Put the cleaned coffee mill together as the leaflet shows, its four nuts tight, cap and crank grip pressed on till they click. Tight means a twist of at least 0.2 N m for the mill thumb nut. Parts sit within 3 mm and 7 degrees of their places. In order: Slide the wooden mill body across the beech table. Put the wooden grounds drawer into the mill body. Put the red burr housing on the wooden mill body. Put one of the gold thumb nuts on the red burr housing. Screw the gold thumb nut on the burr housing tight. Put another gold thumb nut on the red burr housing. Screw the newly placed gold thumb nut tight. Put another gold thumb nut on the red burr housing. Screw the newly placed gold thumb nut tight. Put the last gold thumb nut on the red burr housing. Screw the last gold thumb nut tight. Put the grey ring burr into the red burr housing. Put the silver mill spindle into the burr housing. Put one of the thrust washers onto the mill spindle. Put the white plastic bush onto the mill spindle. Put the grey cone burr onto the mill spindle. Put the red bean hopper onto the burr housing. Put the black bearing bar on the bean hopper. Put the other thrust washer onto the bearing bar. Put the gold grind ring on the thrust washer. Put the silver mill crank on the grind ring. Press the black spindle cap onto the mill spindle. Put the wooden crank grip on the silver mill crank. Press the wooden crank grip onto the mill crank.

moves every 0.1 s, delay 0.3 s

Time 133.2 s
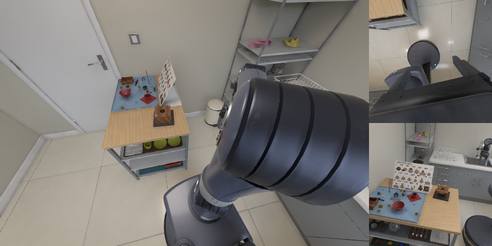C550 R552608338500600501592500538110e523523265

hold
R496504506500497501500
R489511514500494502500
R480519526500489503500
R473526535500484503500
R469531541500482504500
R466533544501481505500
R465533545502480506500
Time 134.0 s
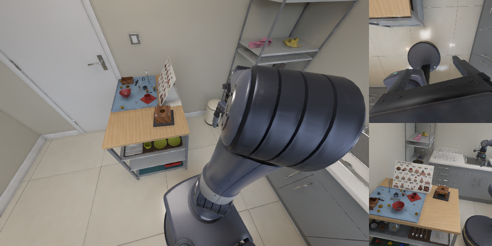C550 R544615349496600500585503552110e526523275

R465533545502480506500
R465533545502480505500
R466533544503481505500
R466532543503481506500
R466532544504480506500
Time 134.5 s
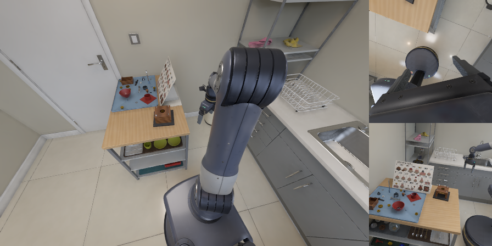C550 R526633373487599498560509580110e528530304

R466533544504480506500
R466533544504481506500
R466532543505482505500
R466532543505481505500
R468531542505481506500
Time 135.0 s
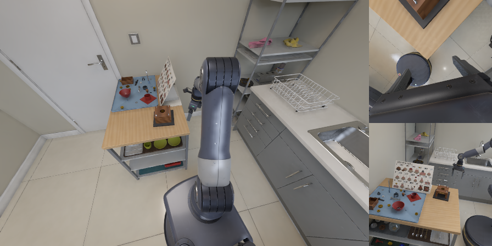C550 R507651396478597497526509596110e523546330

R470529539505483506500
R476523531505487504500
R484514521504491503500
R492507512502495502500
R497503504501498501500
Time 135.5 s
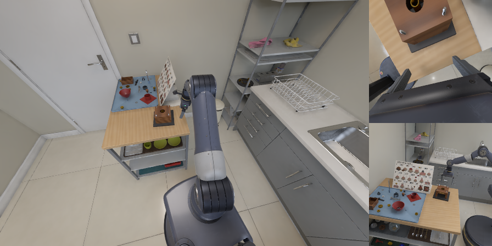C550 R490667418471596496493502600110e516569348

R500500500
hold
hold
hold
hold
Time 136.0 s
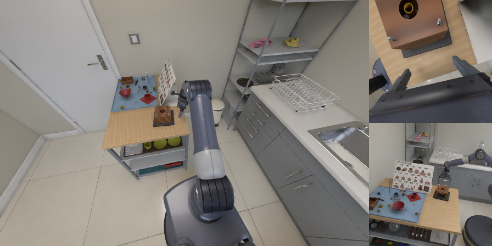C550 R488669421469595496488500599110e515574351

R501498499
hold
hold
hold
hold
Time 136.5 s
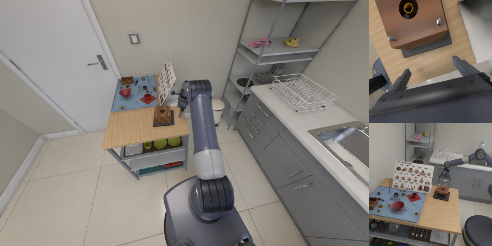C550 R488669421469595496488500599110e515573350

hold
hold
hold
hold
R497506498
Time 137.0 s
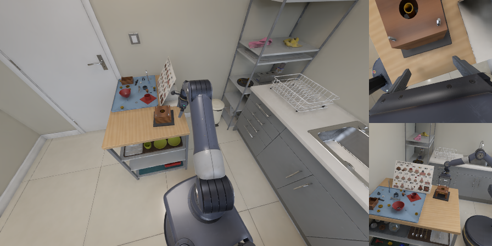C550 R488669421469595496488500599110e515573350

R493515497
R490522495
R489524495
R490520496
R492514497
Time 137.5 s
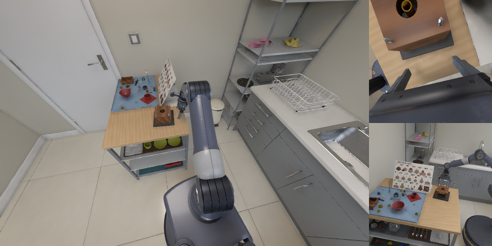C550 R485675420469595496488500599110e513576352

R493507498
R492502498
R492499498501500500500
R491499498
R484499498
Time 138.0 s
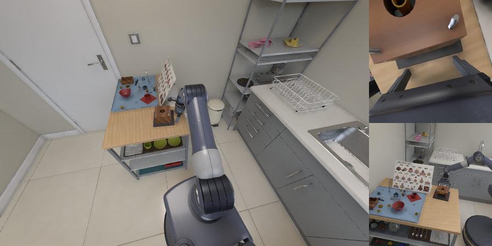C550 R480682419469595496488500599110e510580353

R476499497
R469499495
R463499494
R458499493
R457499493
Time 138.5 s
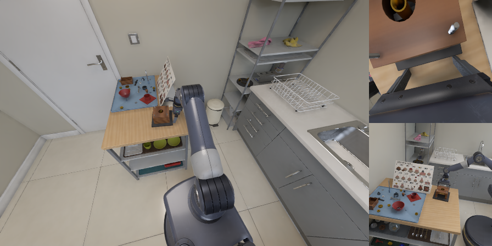C550 R474682419471596497489500599110e506580352

R458499493
R458499493
R460499494
R462499495
R461499494
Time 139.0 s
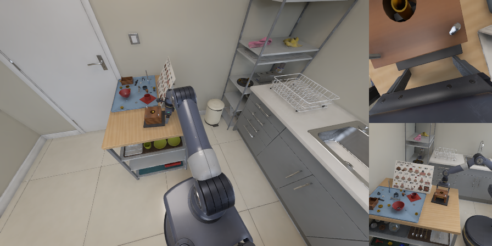C550 R460682417472596497489500599110e499582351

R463499494
R465498495
R465499495
R465499494
R465498494
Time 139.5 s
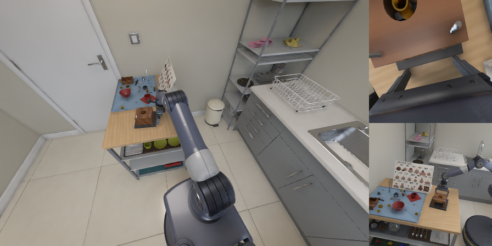C550 R442682415471596497489500599110e489587349

R468498495
R472498496
R477499496
R482499496
hold
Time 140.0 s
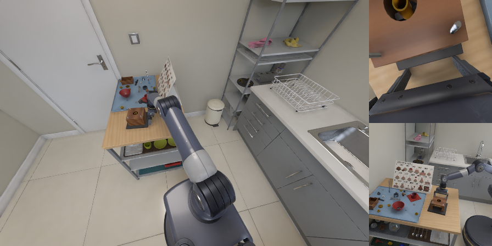C550 R427682413471596496488500599110e482593347

R493498498
hold
hold
R502491499
R509480500
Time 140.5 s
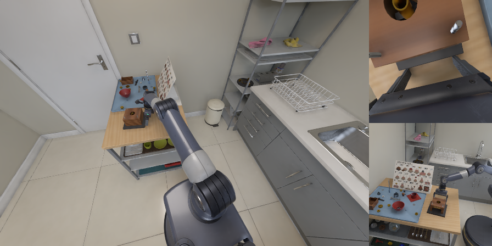C550 R424682412471596496488500599110e480595347

R515465500
R517453497500502500500
R520453485498511499500
R524462473495521497500
R527468465494526496500
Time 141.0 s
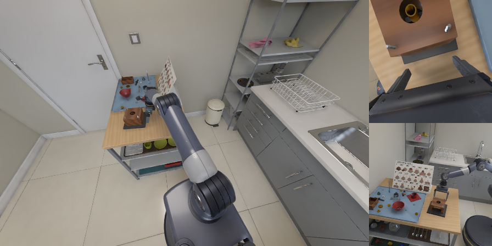C550 R429668412469595497490500599110e485582345

R527474461495527496500
R528476458495528495500
R528477457495527494500
R528478457495527493500
R528478458495527493500
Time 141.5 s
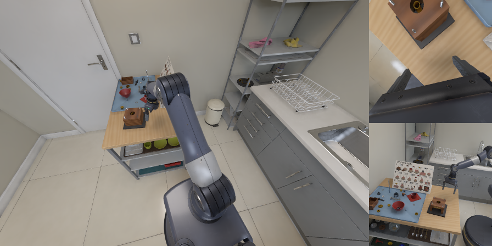C550 R443652393475597502536508593110e493553329

R528478458495527493500
R528478458496526492500
R527479460496525491500
R524481463496522491500
R518485473498517493500
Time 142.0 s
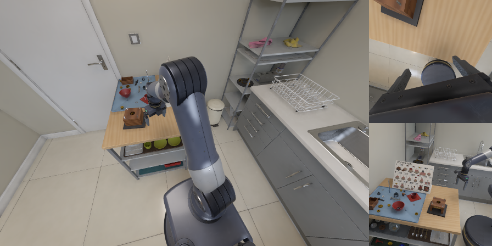C550 R459640370489599503578507562110e501536309

R512490482499511495500
R506495491499505498500
R503498497499502499500
hold
hold
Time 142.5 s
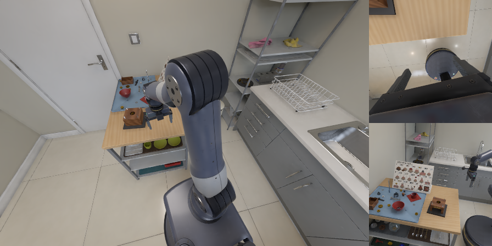C550 R467634357500600501592500538110e506530299

hold
hold
B500501499
B500504498
B499509495
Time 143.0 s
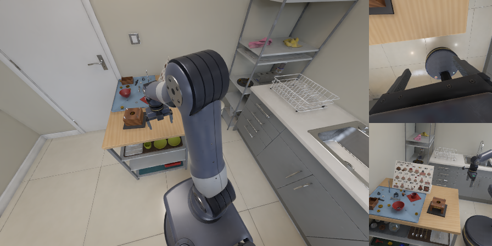C550 R467634357501600500593499538110e506530299

B499515492
B499520490
B499524488
B499528484
B499532482
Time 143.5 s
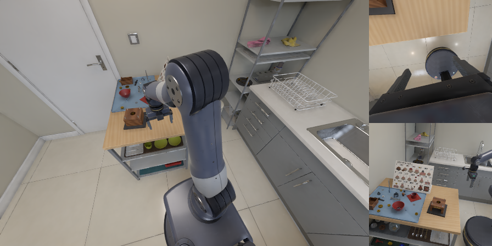C550 R467634357501600500593500538110e506530299

B498538480
B498542478
B498546475
B499549473
B499552471
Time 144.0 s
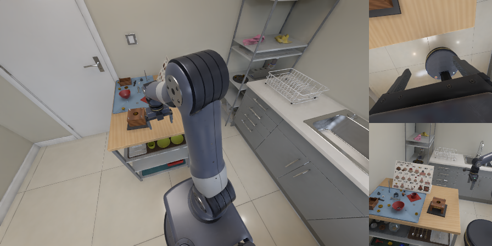C550 R467634357500600500593500538110e506530299

B498556470
B498560468
B498561467
B498565465
B498567464
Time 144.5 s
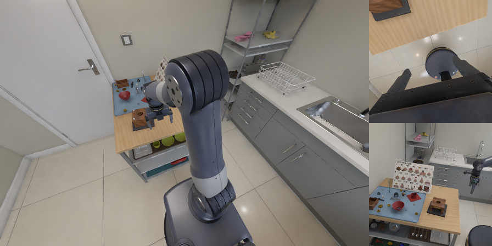C550 R467634357501600500593499538110e506530299

B498568463
B498572461
B498572462
B498574460
B499575459
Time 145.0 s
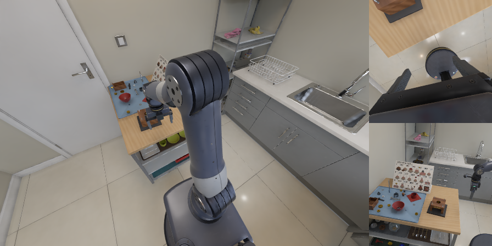C550 R467634357501600500593499538110e506530299

B499573460
B498574460
B498574460
B498572461
B498573461
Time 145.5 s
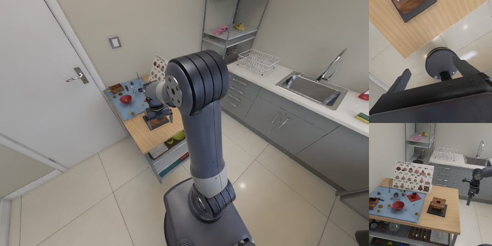C550 R467634357501600500593499538110e509530300

B498571462
B499568463
B499568463
B498565465
B498562467
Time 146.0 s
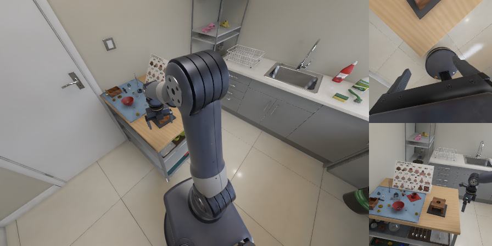C550 R467634357501600500593499538110e506530299

B498558468
B498556469
B498553471
B498549474
B498547475
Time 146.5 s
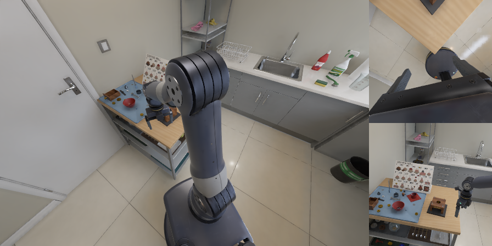C550 R467634357501600500593499538110e506530299

B499542478
B499537480
B499532482
B498528484
B499524487
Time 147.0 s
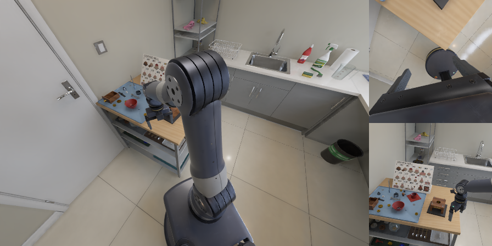C550 R468634357501600500593499538110e507530299

B499519490
B499514493
B499509495
B500504497
B501503498
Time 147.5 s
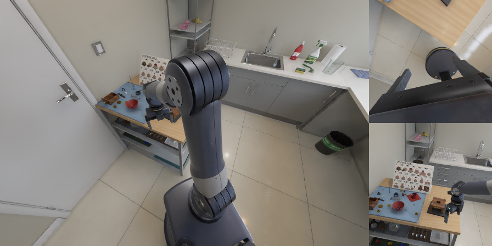C550 R468634357501600500593499538110e506530299

B503506497
B506512493
B509518489
B512523486
B515528483
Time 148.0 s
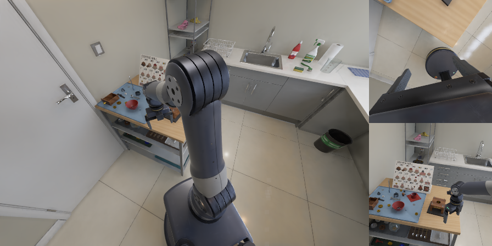C550 R467634357500600500593500538110e505530299

B518533479
B520538476
B523542474
B525545472
B527550469
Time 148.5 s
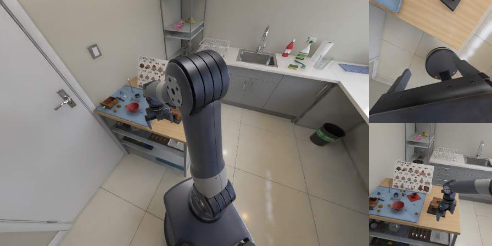C550 R467634357500600500593500538110e506530299

B528553467
B531557464
B532558463
B533560462
B534561462
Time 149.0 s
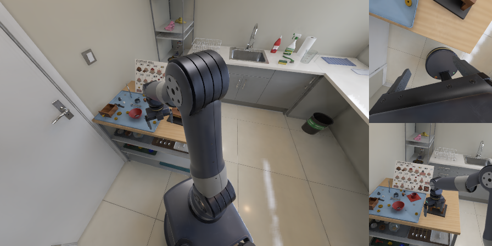C550 R467634357501600500593499538110e506530299

B535563461
B535564460
B534562461
B534562461
B535563460
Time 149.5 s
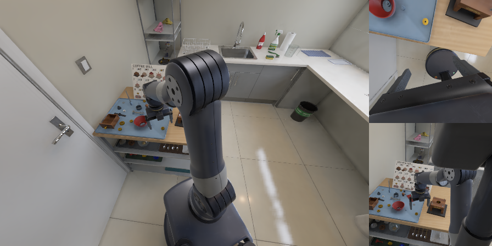C550 R468634357501600500593499538110e506530299

B534561461
B532559463
B530556465
B528552467
B527549469
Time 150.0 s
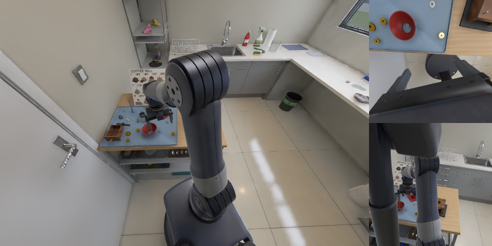C550 R467634357501600500593499538110e506530299

B526547471
R500500500 B522542475
B520539476
B517533479
B515528482
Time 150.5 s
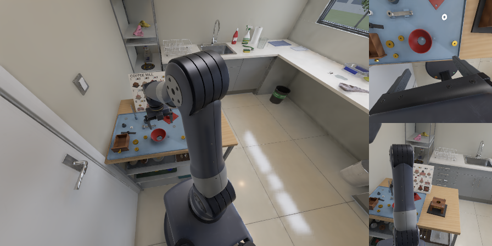C550 R467634357501600500593499538110e506530299

B512523486
B509517489
B506512492
B503506497
hold
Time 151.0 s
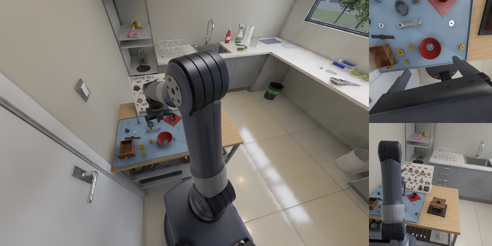C550 R468634357501600500593499538110e506530299

hold
hold
hold
B500501499
B501509495
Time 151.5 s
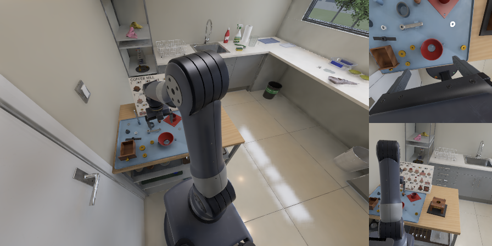C550 R467634357501600500593499538110e506530299

B503524487
B505539480
B506546476
B506546475
B505539479
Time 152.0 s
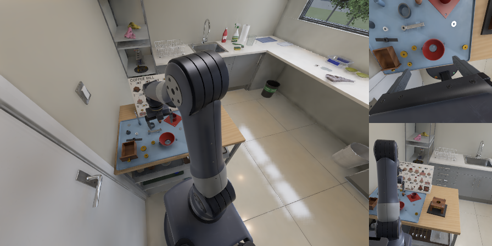C550 R467634357500600500593500538110e505530299

B503523488
hold
hold
hold
hold
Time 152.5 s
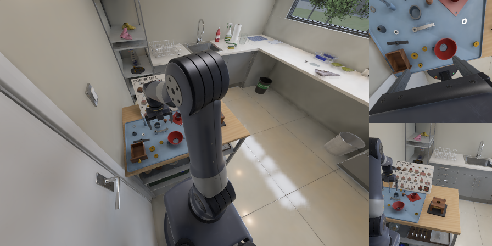C550 R468634357501600500593499538110e507530299

hold
hold
hold
R493506492
R483514483
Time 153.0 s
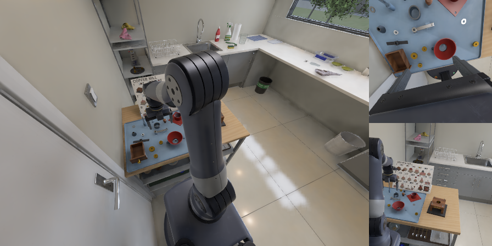C550 R467634357501600500593499538110e506530299

R474520476500501500500
R469524471
R467526469500501501500
R467527469
R467527469500501501500
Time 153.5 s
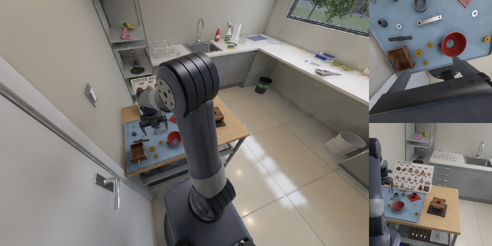C550 R457642347501600500593499537110e500532299

R467527468500501501500
R468526469500501501500
R470524471
R476519477
R485512485
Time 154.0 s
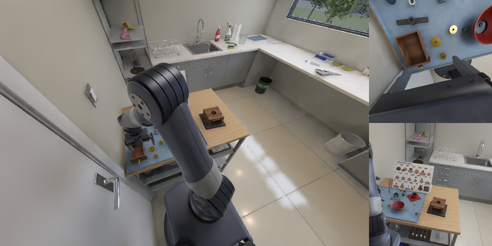C550 R440656332501600500594499535110e488536298

R494505493
R499501498
hold
hold
hold
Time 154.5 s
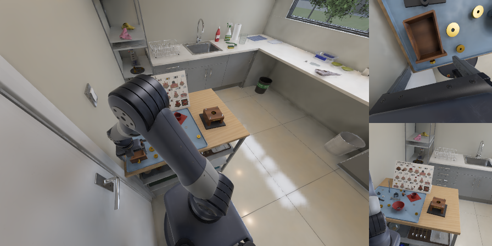C550 R431664323500600500594500535110e478541297

hold
hold
hold
hold
hold
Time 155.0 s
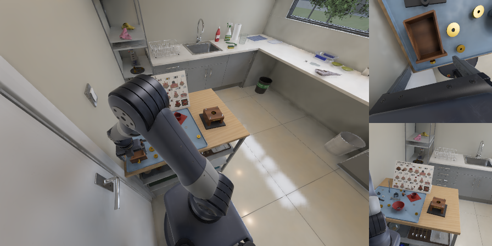C550 R431664323500600500594500535110e478541297

hold
hold
hold
R503509501500501500500
R505518501
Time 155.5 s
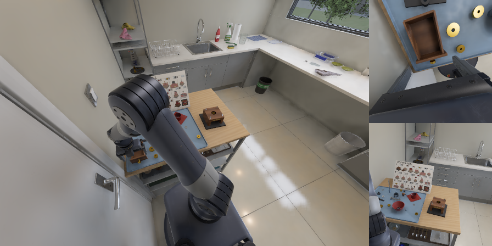C550 R431664323500600500594500535110e478541297

R504521501
R503521500
R502519499
R502516499
R501513500
